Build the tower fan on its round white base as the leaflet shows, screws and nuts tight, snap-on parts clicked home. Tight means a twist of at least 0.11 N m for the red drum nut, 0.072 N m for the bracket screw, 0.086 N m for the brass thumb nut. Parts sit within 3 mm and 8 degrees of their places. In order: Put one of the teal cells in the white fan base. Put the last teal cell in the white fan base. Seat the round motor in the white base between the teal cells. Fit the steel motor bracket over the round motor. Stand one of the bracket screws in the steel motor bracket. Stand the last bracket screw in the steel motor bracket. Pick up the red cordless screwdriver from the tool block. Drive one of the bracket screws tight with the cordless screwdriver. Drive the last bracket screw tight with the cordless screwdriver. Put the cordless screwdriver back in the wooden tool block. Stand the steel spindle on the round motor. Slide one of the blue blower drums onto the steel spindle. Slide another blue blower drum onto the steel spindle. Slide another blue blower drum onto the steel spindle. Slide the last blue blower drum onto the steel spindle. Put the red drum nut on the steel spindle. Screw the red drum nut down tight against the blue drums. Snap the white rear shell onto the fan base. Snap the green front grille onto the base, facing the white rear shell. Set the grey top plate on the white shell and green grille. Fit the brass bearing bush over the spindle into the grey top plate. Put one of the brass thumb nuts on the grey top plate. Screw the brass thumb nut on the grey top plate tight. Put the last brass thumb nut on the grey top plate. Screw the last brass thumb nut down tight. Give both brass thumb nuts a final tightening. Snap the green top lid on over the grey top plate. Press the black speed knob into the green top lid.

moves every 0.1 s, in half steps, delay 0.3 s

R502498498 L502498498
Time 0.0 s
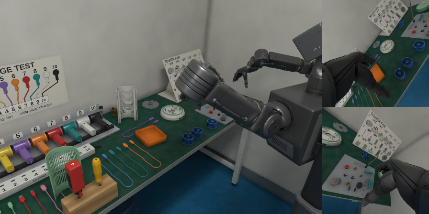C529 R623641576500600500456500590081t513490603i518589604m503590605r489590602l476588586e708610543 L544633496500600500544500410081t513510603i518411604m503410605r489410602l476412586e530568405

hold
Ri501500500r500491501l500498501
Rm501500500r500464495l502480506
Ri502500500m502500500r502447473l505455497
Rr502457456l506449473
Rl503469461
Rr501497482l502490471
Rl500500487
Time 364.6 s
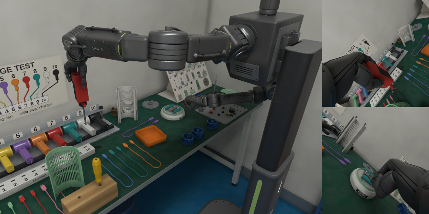C529 R546675563463587533436450559000t518537567i515539604m505537563r491534556l481532550e649630531 L436592457500600500548500412036t513485605i518437605m504436605r490437602l477441592e509545395

hold
hold
L509492505500500502500
hold
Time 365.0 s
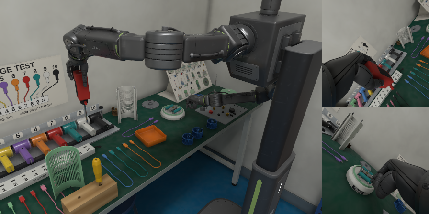C529 R548675563464587534437450560000t518537567i515539604m505537563r491534556l481532550e652630530 L435593459501600501546500411036t513485605i518437605m504436605r490437602l477441592e507545399

hold
R502498498
hold
hold
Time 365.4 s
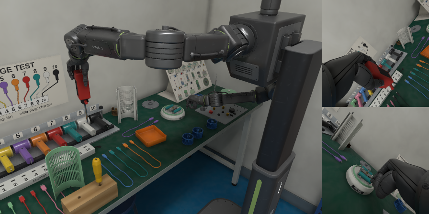C529 R548675564464587534437450560000t518537567i515539604m505537563r491534556l481532550e652630530 L436593460500600501546501411036t513485605i518437605m504436605r490437602l477441592e507545399

hold
R486520516 L534506536
R470542531 L560516572
R466556536 L581526600
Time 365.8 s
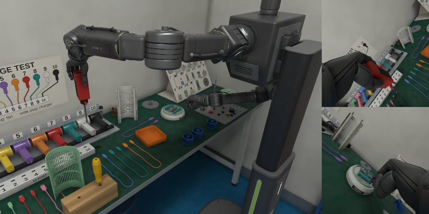C529 R548675564464587534437450560000t518537567i515539604m505537563r491534556l481532550e652630530 L436593460500600501546501411036t513485605i518437605m504436605r490437602l477441592e507545399

R472556531 L588528611
R484540518500500500500 L591528613500502500500
L593528614
R500506502 L594528612
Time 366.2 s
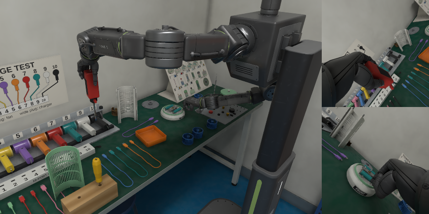C529 R544680568464587535438450560000t518537567i515539604m505537563r491534556l481532550e647630532 L442596468500600500547500412036t513485605i518437605m504436605r490437602l477441592e507544399

L594528612t504457480m500514495r500507498
L593528614
L591528615
L591528615
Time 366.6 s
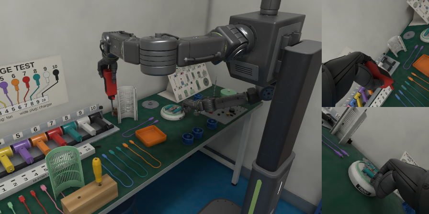C529 R542685570464587535437450560000t518537567i515539604m505537563r491534556l481532550e642631532 L458602489500600500546499411036t513485605i518437605m504436605r490437602l477441592e504550402

L591526615502502500500
L593528614
L593526614e479588610
L593528614e478564616
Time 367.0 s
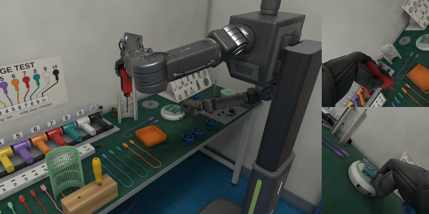C529 R542686570464587535437450560000t518537567i515539604m505537563r491534556l481532550e642631532 L473607508500600500546499411035t513485605i518437605m504437605r490437602l477441592e498565412

L593528614e478538620
L593528614e480518622
L593528614500502500500e483504629
L592528611e487492631
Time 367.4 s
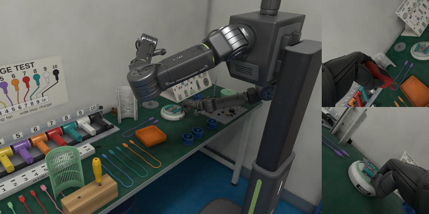C529 R542686570464587535437450560000t518537567i515539604m505537563r491534556l481532550e642631532 L487613526501600500545500411035t513485605i518437605m504437605r490437602l477441592e494580429

L592530611e492482634
L592530611e500472637
L592530611e510468640
L592530611e526482638
